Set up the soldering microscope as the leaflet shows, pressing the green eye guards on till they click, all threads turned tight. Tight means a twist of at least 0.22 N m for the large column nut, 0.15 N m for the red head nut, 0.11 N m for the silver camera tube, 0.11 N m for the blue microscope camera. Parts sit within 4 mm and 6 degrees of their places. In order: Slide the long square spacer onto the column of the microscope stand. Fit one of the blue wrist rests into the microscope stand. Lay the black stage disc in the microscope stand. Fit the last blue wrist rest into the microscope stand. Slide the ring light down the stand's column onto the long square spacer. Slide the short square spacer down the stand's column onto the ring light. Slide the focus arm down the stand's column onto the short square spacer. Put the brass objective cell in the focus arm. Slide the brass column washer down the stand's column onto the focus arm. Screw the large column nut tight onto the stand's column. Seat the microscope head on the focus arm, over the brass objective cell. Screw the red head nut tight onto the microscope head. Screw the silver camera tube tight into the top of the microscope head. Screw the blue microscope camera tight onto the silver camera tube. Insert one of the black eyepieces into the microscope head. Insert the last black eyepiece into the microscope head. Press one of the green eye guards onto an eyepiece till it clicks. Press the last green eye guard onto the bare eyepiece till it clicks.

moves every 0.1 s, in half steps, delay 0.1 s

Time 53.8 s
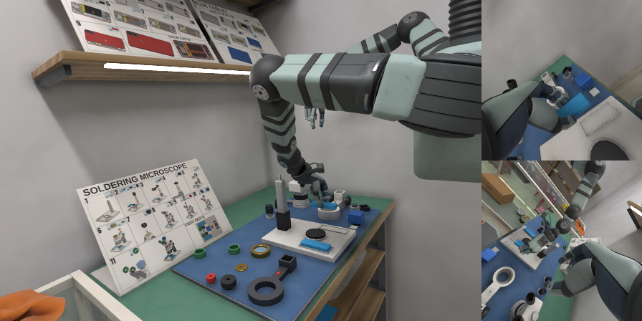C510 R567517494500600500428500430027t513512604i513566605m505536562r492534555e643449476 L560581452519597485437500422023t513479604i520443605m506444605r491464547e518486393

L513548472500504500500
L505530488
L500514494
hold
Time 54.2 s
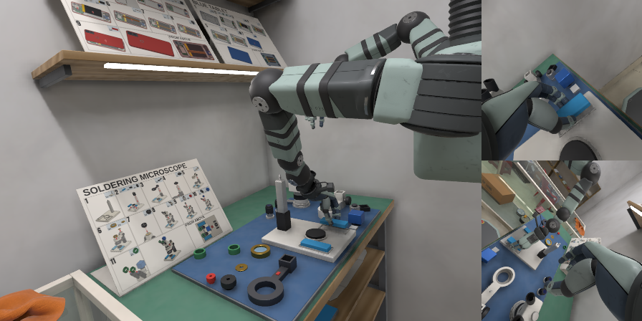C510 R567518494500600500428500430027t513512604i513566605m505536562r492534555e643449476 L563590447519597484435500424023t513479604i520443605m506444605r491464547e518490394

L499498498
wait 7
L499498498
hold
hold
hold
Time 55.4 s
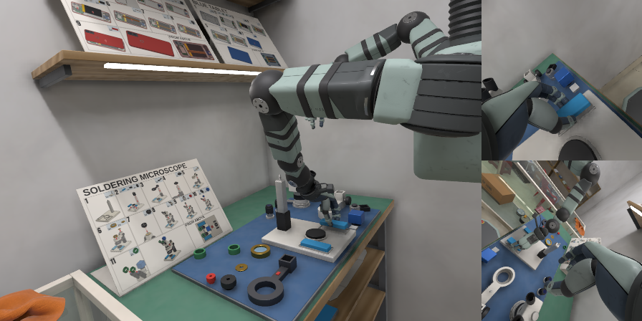C510 R567517494500600500428500431027t513512604i513566605m505536562r492534555e643449476 L562590448519597484435500424023t513479604i520443605m506444605r491464547e518490394

hold
hold
Lt503480494m499510497r500499500
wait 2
L499506498
L500514500498500499500
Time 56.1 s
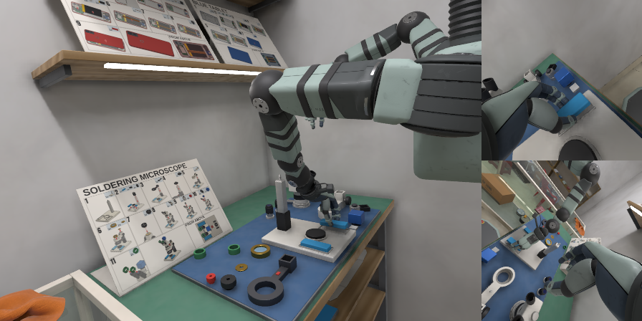C510 R567517494500600500428500430027t513512604i513566605m505536562r492534555e643449476 L562590448519597484435500424023t514479604i520443605m505444605r491464547e518491394

L501514498
L501510498
hold
hold
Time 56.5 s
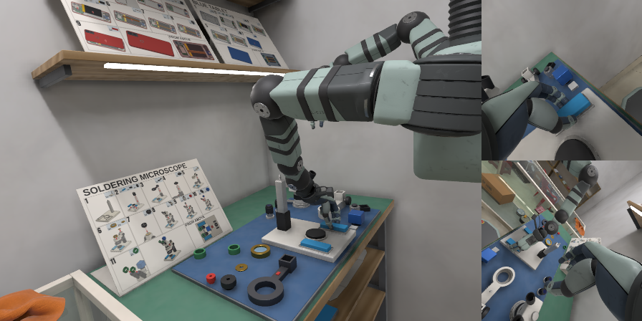C510 R567517494500600500428500431027t513512604i513566605m505536562r492534555e643449476 L563592448519597483435500424023t513479604i520444605m505444605r491463547e519493395

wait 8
Lt501479494i499509498
L501502496
hold
hold
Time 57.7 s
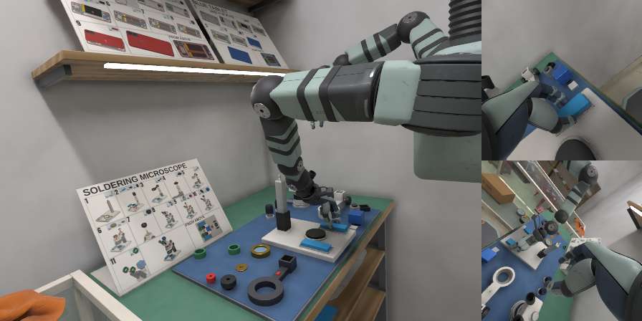C510 R567517494500600500428500430027t513512604i513566605m505536562r492534555e643449476 L562592448519597483435500424023t513479604i520444605m505444605r491463547e519493395

L499498498500500500500
hold
hold
hold
L501500498t501487497i499506499m500506498
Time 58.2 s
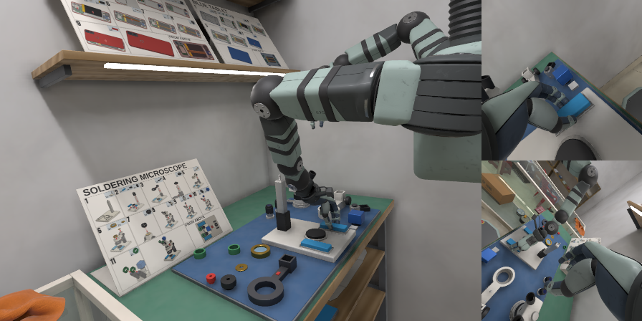C510 R567517494500600500428500431027t513512604i513566605m505536562r492534555e643449476 L562592448519597483435500424023t513479604i520443605m505444605r491463547e519493395

Lt500498500i500501500m500501500
Lt500501500i500499500m500499500
hold
Li500499500m500498500
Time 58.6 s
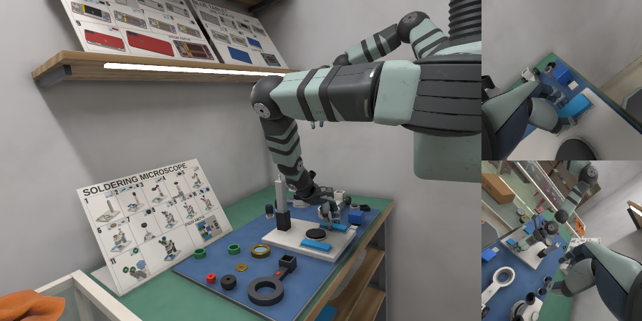C510 R567517494500600500428500430027t513512604i513566605m505536562r492534555e643449476 L562592448519597483435500424026t513482605i520442605m505443605r491463547e519493395

Lt500500499i500498500
Lt500503500i500496500m500495501
Lt500505500i500494500m500492500r500501503
Lt500504500i500496500m500495500r500501504
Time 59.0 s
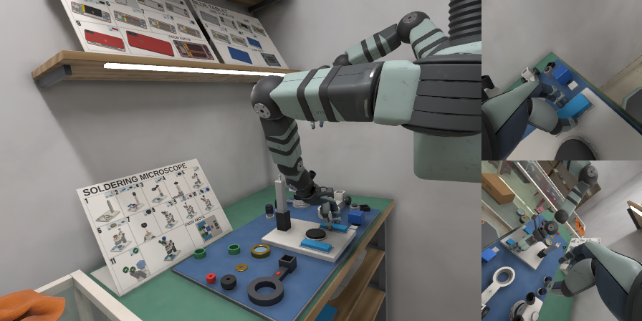C510 R567517494500600500428500431027t513512604i513566605m505536562r492534555e643449476 L562593448519597483435500424035t513485605i520437605m505437605r492464548e519493395

Lt500501500r500501504
Lr500501504
Lr500501504
Lr500501504
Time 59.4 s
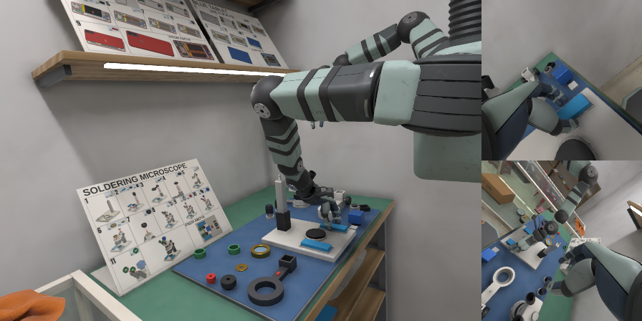C510 R567517494500600500428500430027t513512604i513566605m505536562r492534555e643449476 L562593448519597483435500424036t513485605i520437605m505436605r492465553e519493395

hold
hold
L498486499t500503500i500497500m500498500
L493472498t500505500i500495500m500495500
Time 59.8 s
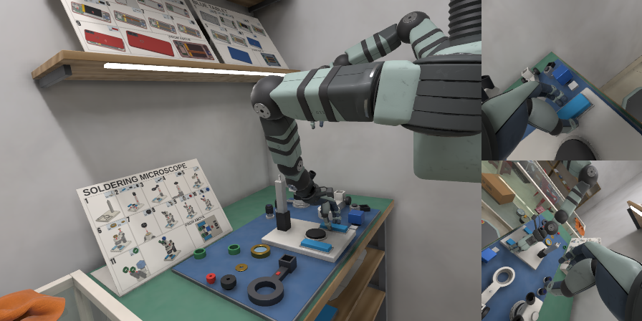C510 R567517494500600500428500430027t513512604i513566605m505536562r492534555e643449476 L562591448519597483435500424039t513486605i520435605m505435605r492466556e519492395

L479456491497500497500
L461450479494500493500
L446460460491498490500
L435478442488496487500
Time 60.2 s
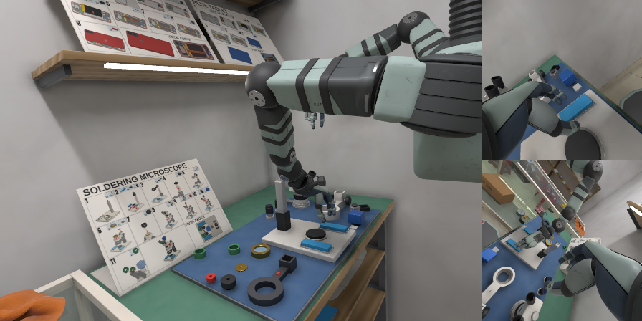C510 R567517494500600500428500430027t513512604i513566605m505536562r492534555e643449476 L555583444523595480436500424046t513490605i520432605m505431605r492466556e514486389

L429488434488496485500
L431494431490498486500
L431496431490498486500
L432496431488498487500
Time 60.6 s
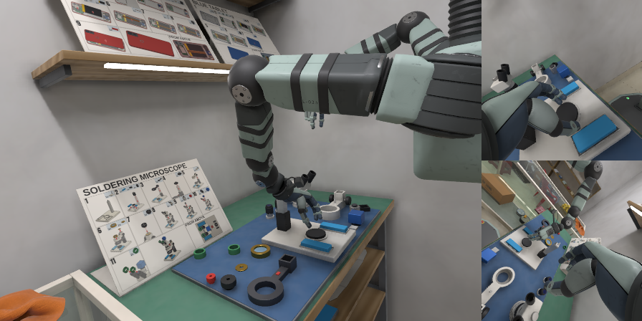C510 R567518493500600500428500430027t513512604i513566605m505536562r492534555e643449476 L540581429534590473437500422046t513490605i520432605m505431605r492466556e506485377

L432498431488498487500
L433500433488498487500
L433508433488498487500
L436518438491498488500
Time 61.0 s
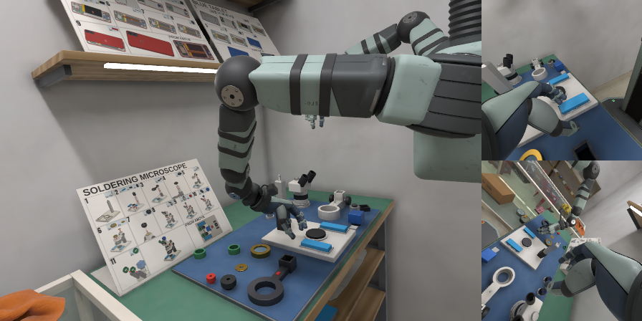C510 R567517493500600500428500431027t513512604i513566605m505536562r492534555e643449476 L526581415544583466439500421046t513490605i520432605m505431605r492466556e502488367

L455530456492498492500
L477538475494498493500
L493526489
hold
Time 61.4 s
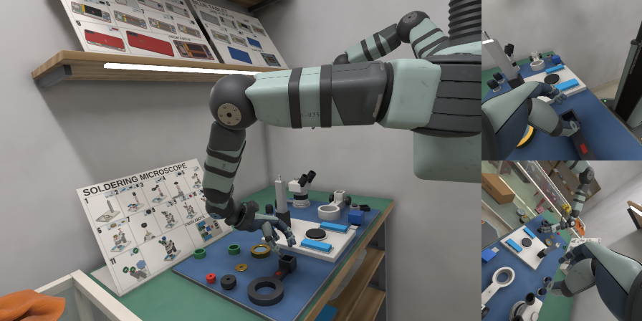C510 R567517493500600500428500431027t513512604i513566605m505536562r492534555e643449476 L519588408549579463440500420046t513490605i520432605m505431605r492466556e500495365

hold
hold
L502500499
hold
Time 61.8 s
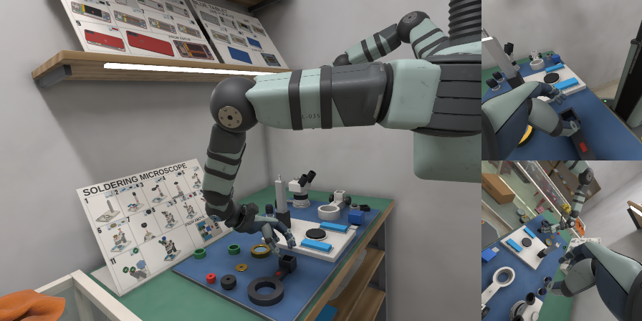C510 R567517493500600500428500430027t513512604i513566605m505536562r492534555e643449476 L519588408549579463440500420046t513490605i520432605m505431605r492466556e500495365

hold
hold
L501498498
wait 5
L502516499
L502532501
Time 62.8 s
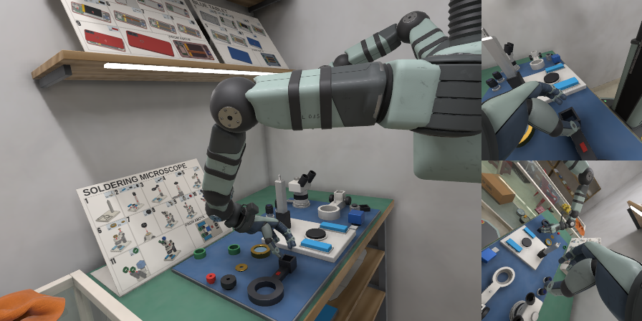C510 R567517493500600500428500430027t513512604i513566605m505536562r492534555e643449476 L519588408549579463440500420046t513490605i520432605m505431605r492466556e500497366

L502534499
L501526498
L501514498
hold
